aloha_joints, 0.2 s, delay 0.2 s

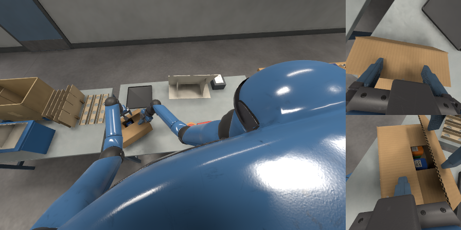R joints -9 16 67 44 -75 -99, 533 3 123, 7 68 -73, 98 9 17, 0. L joints -14 29 63 -2 -86 20, 618 86 162, 12 0 -99, 10 -99 1, 94. Torso joints 800. Base. Head -30 62. Camera 85 -32 947, 41 -24 -88, -50 -86 0
[-0.250, 0.514, 1.103, -0.033, -1.506, 0.351, 1.00, -0.151, 0.274, 1.162, 0.762, -1.302, -1.737, 0.00, 0.800, 0.000, 0.000, 0.000, -0.527, 1.080]

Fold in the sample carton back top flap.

[-0.259, 0.494, 1.021, -0.035, -1.416, 0.356, 1.00, -0.153, 0.262, 1.202, 0.752, -1.321, -1.714, 0.00, 0.800, 0.000, 0.000, 0.000, -0.526, 1.080]
